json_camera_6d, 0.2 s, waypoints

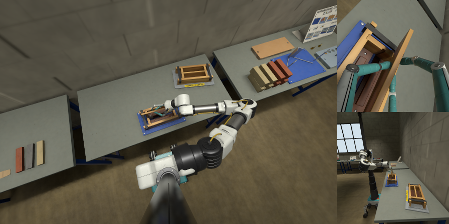R -106 -9 1064, -70 22 68, -29 -96 1, 22, tips 0 -9 200, 20 10 199, -19 10 200. Base. Camera 1155, 0 -36 -93
{"arm": {"position": [-0.106, -0.009, 1.064], "rotation": [-0.652, 0.186, -0.735, -0.287, -0.958, 0.012], "gripper": 0.022, "thumb": [0.000, -0.009, 0.200], "index": [0.020, 0.010, 0.199], "middle": [-0.019, 0.010, 0.200]}, "base": [0.000, 0.000, 0.000]}

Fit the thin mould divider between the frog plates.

{"arm": {"position": [-0.062, 0.004, 1.071], "rotation": [-0.630, 0.236, -0.740, -0.314, -0.949, -0.035], "gripper": 0.008, "thumb": [0.000, 0.008, 0.193], "index": [0.016, -0.005, 0.196], "middle": [-0.017, -0.003, 0.197]}, "base": [0.000, 0.000, 0.000]}
